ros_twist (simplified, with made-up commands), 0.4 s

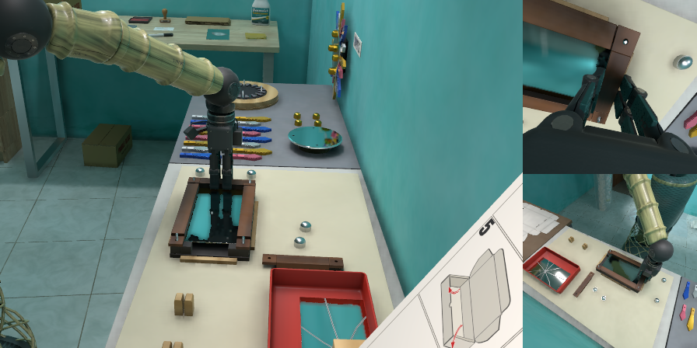R 766 117 67, 1 0 -100, 1 100 0, 27. Base. Camera 866 -1093 694, 0 89 -45, 100 2 3

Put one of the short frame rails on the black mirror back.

twist: {linear: {x: -0.001, y: 0.001, z: -0.001}, angular: {x: 0.00, y: 0.00, z: 0.00}}
gripper: {position: 0.044}
cmd_vel: {linear: {x: 0.000, y: 0.000}, angular: {z: 0.000}}
